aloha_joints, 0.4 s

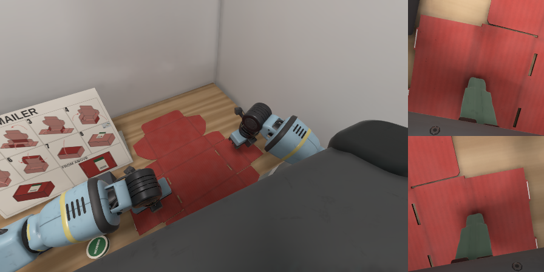R joints 33 38 -20 104 38 -89 15, 462 -334 22, 21 4 -98, 16 -99 -1, 0. L joints 74 20 -91 106 42 -89 96, 387 37 20, 21 3 -98, 15 -99 0, 0. Torso joints 463. Base. Head -25 52. Camera 146 -32 614, 56 -26 -79, -42 -91 0
[1.291, 0.342, -1.583, 1.854, 0.739, -1.552, 1.682, 0.00, 0.570, 0.672, -0.348, 1.812, 0.670, -1.558, 0.268, 0.00, 0.463, 0.000, 0.000, 0.000, -0.438, 0.906]

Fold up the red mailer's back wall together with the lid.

[1.314, 0.222, -1.567, 1.819, 0.718, -1.635, 1.724, 0.36, 0.699, 0.623, -0.366, 1.775, 0.673, -1.616, 0.280, 0.36, 0.463, 0.000, 0.000, 0.000, -0.436, 0.906]
